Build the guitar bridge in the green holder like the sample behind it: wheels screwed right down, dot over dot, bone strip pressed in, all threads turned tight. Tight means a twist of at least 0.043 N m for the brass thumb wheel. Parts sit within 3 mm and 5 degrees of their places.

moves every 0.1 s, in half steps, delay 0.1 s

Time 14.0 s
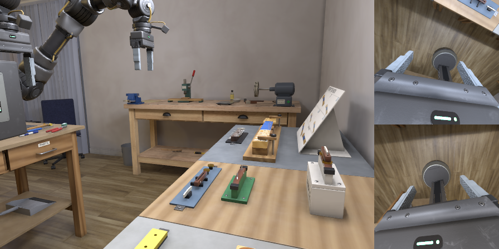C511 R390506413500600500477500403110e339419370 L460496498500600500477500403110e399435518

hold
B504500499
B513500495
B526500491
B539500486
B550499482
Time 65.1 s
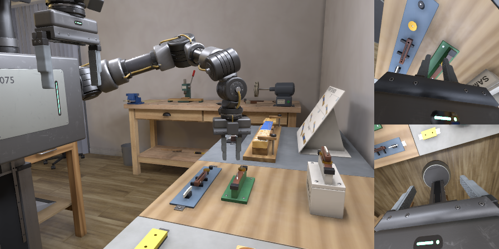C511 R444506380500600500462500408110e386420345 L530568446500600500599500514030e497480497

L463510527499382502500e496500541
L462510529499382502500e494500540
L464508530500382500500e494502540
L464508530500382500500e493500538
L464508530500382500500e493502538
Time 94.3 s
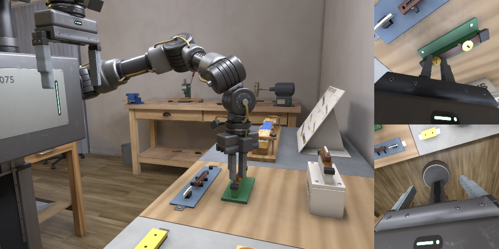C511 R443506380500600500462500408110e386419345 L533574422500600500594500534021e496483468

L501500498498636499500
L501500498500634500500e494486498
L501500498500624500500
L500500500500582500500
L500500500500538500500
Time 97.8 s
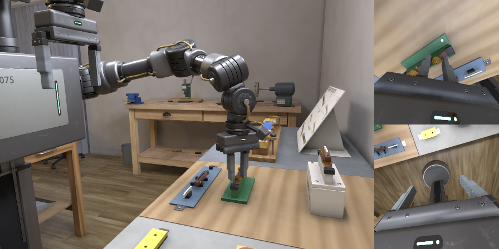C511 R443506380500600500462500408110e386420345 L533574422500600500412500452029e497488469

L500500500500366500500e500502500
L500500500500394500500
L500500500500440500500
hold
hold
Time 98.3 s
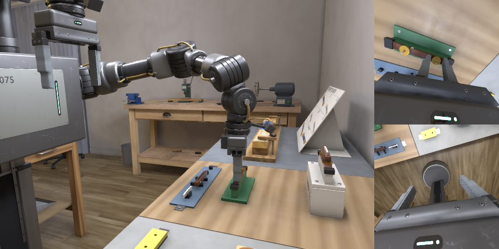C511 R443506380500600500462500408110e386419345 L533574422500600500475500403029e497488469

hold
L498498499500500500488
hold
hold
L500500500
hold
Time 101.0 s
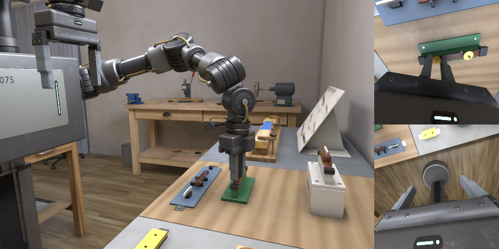C511 R443506380500600500462500408110e386419345 L533574422500600500578500563021e496483468

L500500500500634500500e500500500
L500500500500634500500e500498500
L500500500499634502500e500500500
L500500500499634502500
L500500500500608500500
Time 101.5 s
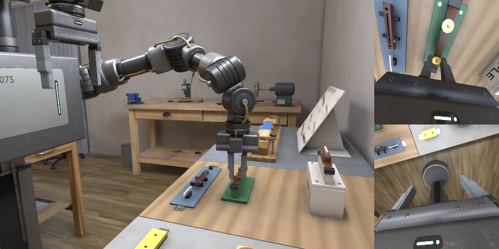C511 R443506380500600500462500408110e386420345 L533574422500600500585500447021e495483468

L500500500500558500500
L500500500500518500500
hold
hold
L500500500500500500510
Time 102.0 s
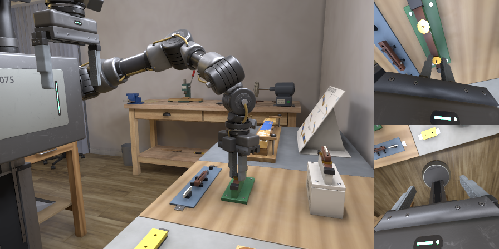C511 R443506380500600500462500408110e386420345 L533574422500600500560500420021e495481468

L500500500500500500508
hold
hold
L500500500500492500500
L500500500500450500500
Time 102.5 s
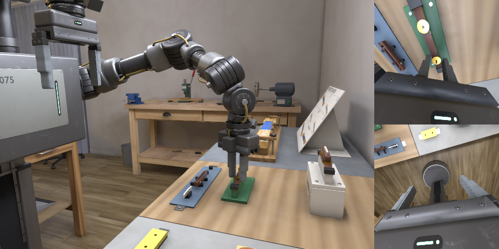C511 R443506380500600500462500408110e386420345 L533574422500600500560500420029e495481468

L500500500500402500500
L500500500500374500500
L500500500500368500500
L498500499500366500500
L500500500500366500500e504516506
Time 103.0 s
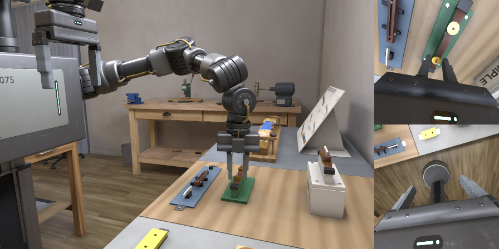C511 R443506380500600500462500408110e386420345 L533574422500600500600500493029e497486469

L500500500500366500500e501502498
L500498500500368500500e499494497
L498498499500366500500e499496496
L500500500500366500500e500502500
L500500500500366500500e500502500
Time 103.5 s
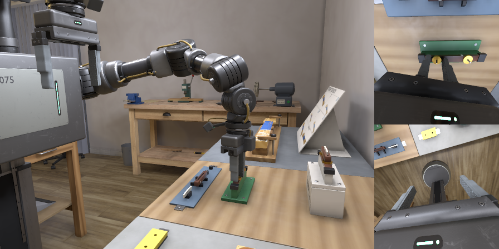C511 R443506380500600500462500408110e386419345 L533574422500600500549500587029e497487470

L500500500500366500500e500500500
L500498500500366500500e500500500
L500500500500366500500e501502498
L500500500500366500500e500502500
L500500500500366500500e500500500
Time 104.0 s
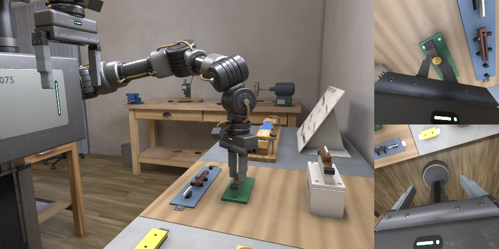C511 R443506380500600500462500408110e386420345 L533574422500600500443500582029e497488470

L499500502500366500500e499498496
L499498502500366500500e499496496
L498498499500368500500e499496497
L498498499500366500500e501502498
L500500500500368500500e501504498
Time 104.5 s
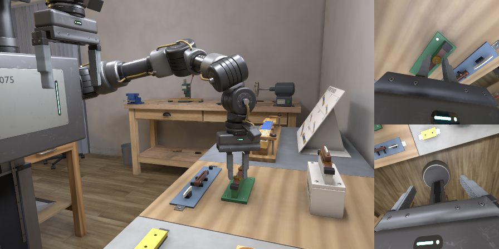C511 R443506380500600500462500408110e386419345 L533574422500600500401500484029e497487469

L500500500500366500500e500502500
L500500500500366500500e499500502
L500500500500374500500e499500502
L500500500500416500500
L500500500500462500500
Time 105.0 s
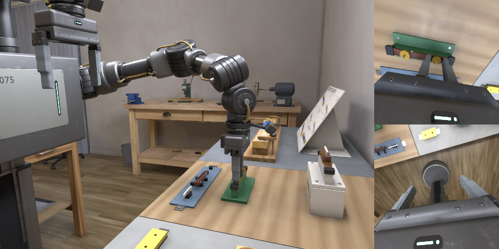C511 R443506380500600500462500408110e386420345 L533574422500600500472500404029e497488469

hold
hold
hold
L498500499500500500488
hold
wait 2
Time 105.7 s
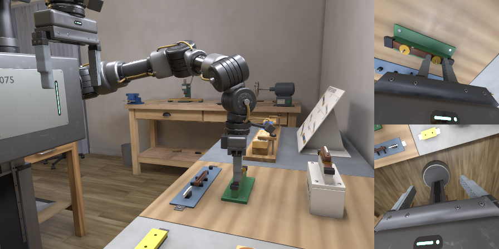C511 R443506380500600500462500408110e386420345 L533574422500600500476500403025e497488469

L500500500
hold
L500500500500528500495
L500500500500574500500
L500500500500614500500e493474495
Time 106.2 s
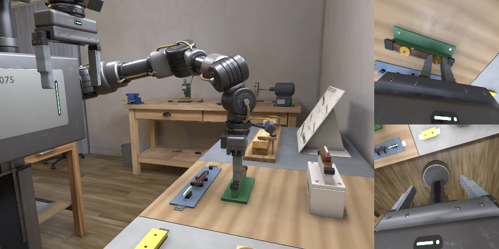C511 R443506380500600500462500408110e386420345 L533574422500600501465501406021e497488469

L500500500499630502500
L500500500500630500500
L500500500500630500500e498494499
L500500500500630500500e501502504
L500500500500632500500
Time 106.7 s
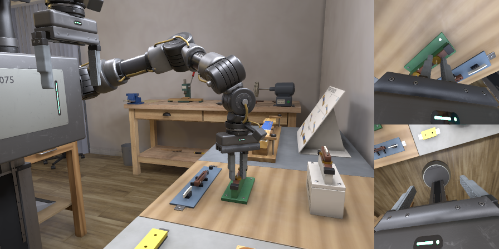C511 R443506380500600500462500408110e386420345 L533574422500600500400500497021e496483468

L500500500500630500500e499498502
L500500500500632500500e502506501
L500500500500630500500
L500500500500632500500e499498502
L500500500500632500500e499498502
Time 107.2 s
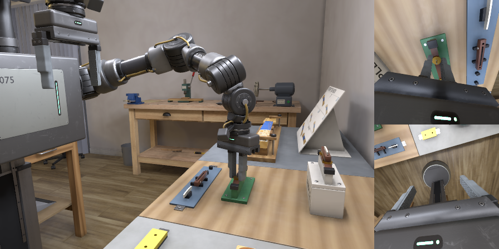C511 R443506380500600500462500408110e386420345 L533574422500600500443500582021e496483468

L500500500500632500500e501504503
L500500500500632500500e499498502
L501500498500632500500e500502500
L501500498500630500500e500500500
L501500498500632500500e501502504
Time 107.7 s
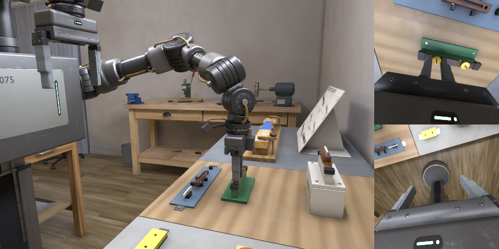C511 R443506380500600500462500408110e386420345 L533574422500600500548500588021e496483468

L501500498498632499500e501502503
L501500498500632500500e499500502
L501500498500632500500e498496499
L501500498500634500500e499498502
L500500500499632502500e501502504
